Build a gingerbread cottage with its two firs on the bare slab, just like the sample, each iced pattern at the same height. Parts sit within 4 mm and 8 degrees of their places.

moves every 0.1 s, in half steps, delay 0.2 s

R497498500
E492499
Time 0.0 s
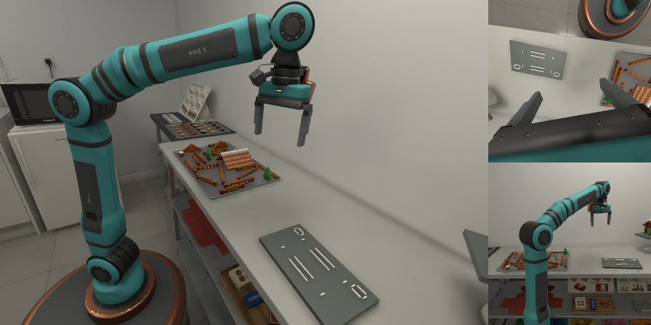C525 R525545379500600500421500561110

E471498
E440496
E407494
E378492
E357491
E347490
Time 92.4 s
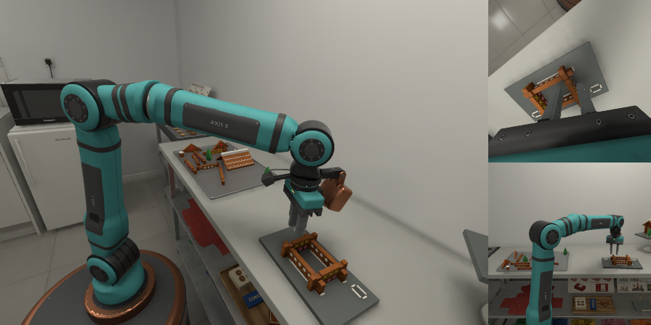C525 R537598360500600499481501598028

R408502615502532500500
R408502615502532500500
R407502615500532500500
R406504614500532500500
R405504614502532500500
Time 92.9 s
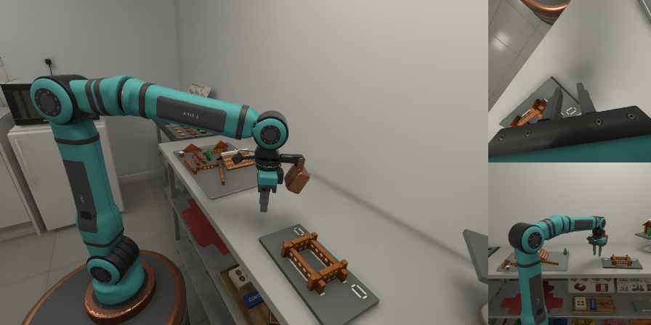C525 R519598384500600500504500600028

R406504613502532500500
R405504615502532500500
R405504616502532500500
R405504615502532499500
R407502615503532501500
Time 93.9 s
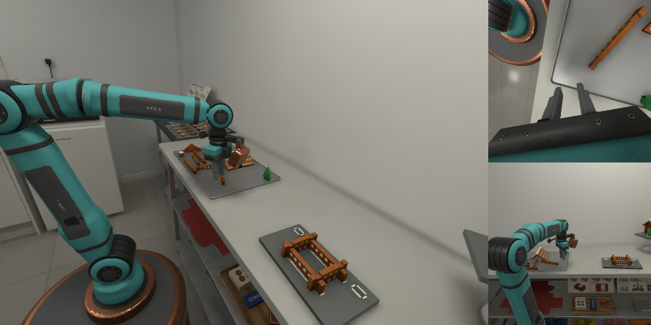C525 R481601431501600499548500588028

R408504614501532502500
R407504616503532500500
R406504615503532500500
R408506614503532500500
R414516607501534501500
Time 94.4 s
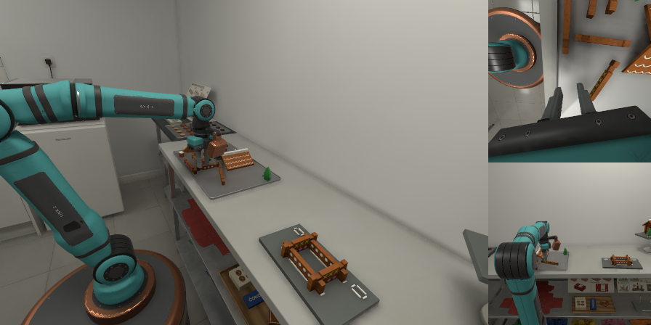C525 R462602455501600499567500575028

R423530595503536503500
R445540569503528503500
R467542540503518502500
R486528517502508501500
R496514507
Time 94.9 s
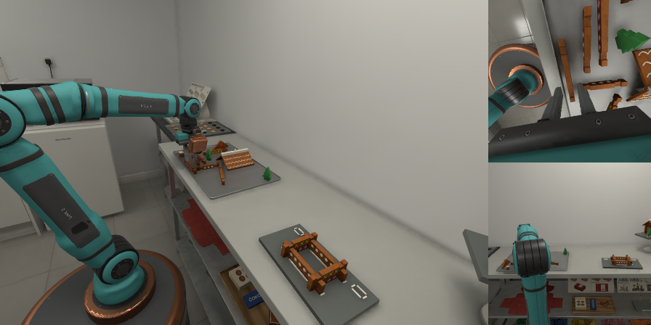C525 R445607475501600499582500557028

hold
hold
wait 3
R499498497
hold
hold
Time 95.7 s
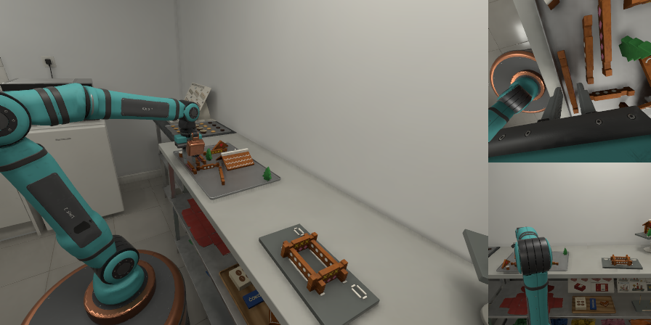C525 R444611478500600500584500554028

R499514497
R501526498
R501530498
R501522498
hold
hold
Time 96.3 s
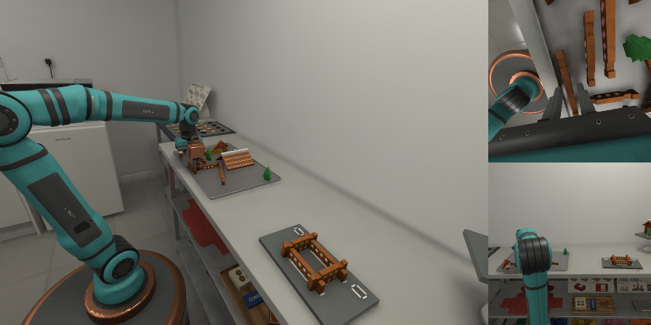C525 R444615478500600500584500554028

hold
R498498499500502500488
hold
hold
hold
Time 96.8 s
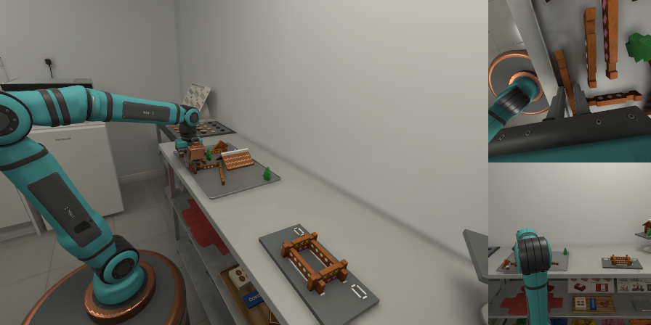C525 R444616478500600500585500553016

R498498499500500500484
hold
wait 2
R499494497
R499468497
R504438493
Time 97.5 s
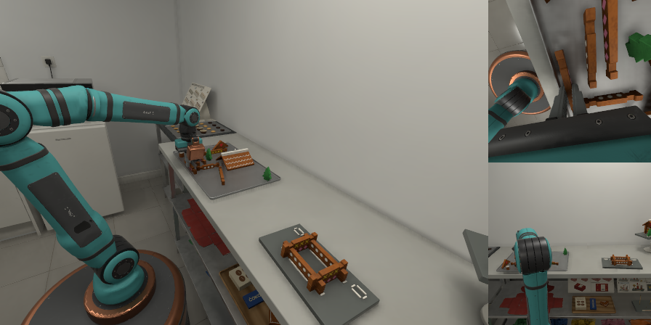C525 R444616478500600500585500553011

R523422467
R544422438
R565444408500502500500
R575464391
R582482384
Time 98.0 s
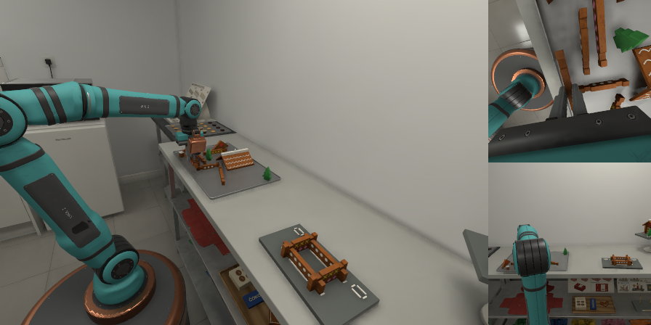C525 R447605474500600500585500553011

R586488379498502499500
R586490379
R587490377
R586490379497502498500
R586490377
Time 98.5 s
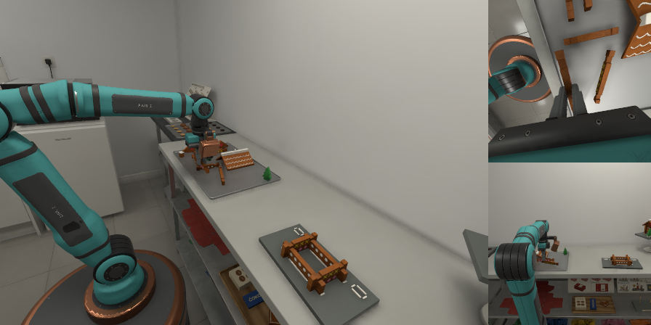C525 R464600451499600501585500552011

R588492378498504499500
R587492378
R586492379
R585490378497502498500
R586492379
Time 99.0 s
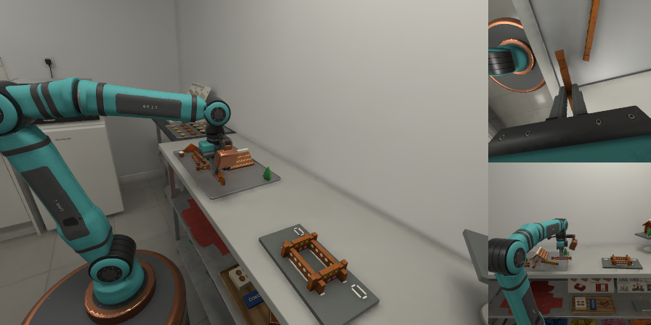C525 R482599427499600501586500550011

R587490377
R589492378498502499500
R587492377
R585492378
R585492378498502499500
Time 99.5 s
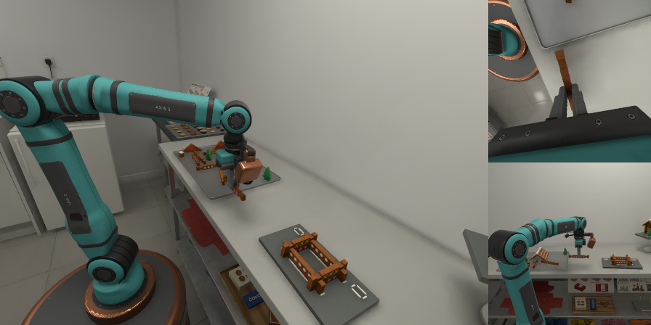C525 R499597402500600501587500550011

R587494379
R586494379498502499500
R587496381498502499500
R586496381
R586496381498502499500
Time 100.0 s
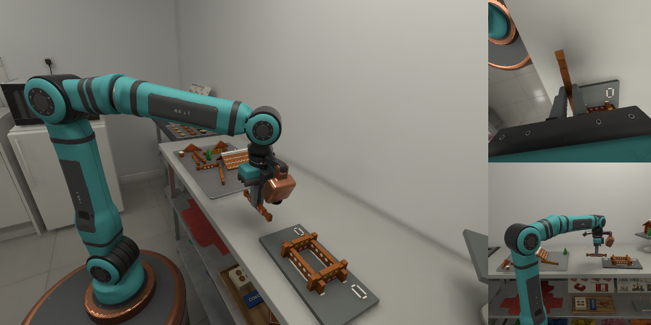C525 R517595378500600501588500548011

R586500380498502499500
R580508386498504499500
R572520396
R554530424
R534534452
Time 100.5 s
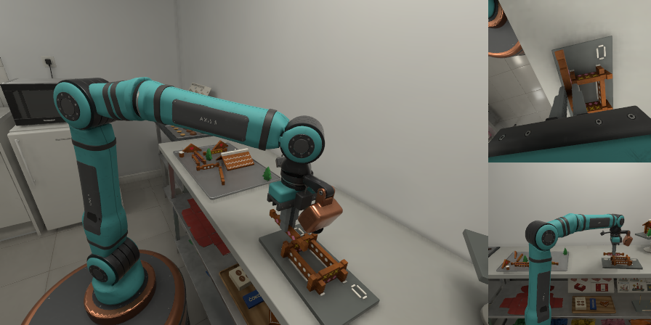C525 R535595354500600500588500547011

R514526478
hold
R499504497
hold
hold
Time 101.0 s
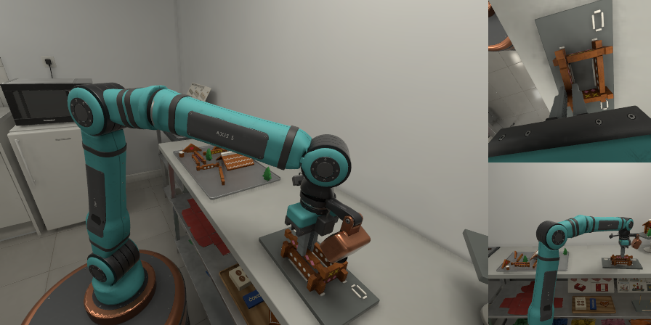C525 R542601344500600500589500546011

hold
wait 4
R496508500
R496518500502500501500
R496524500
R498524499
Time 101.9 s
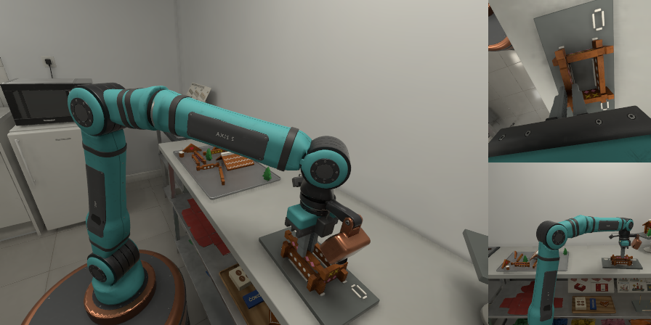C525 R543602344500600500589500546011

hold
R498506499
hold
hold
R497500501500500500513
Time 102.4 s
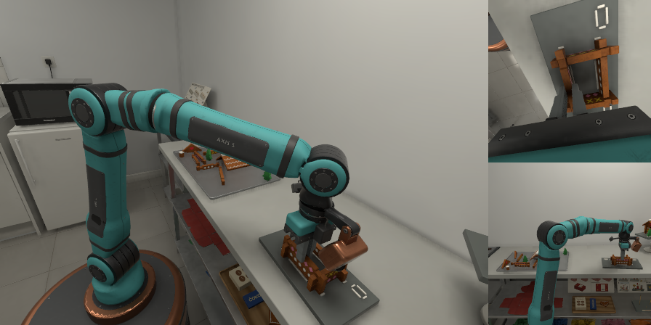C525 R543606343500600500589500546011

hold
hold
hold
R496480500
R495452504
R484432526501496498500
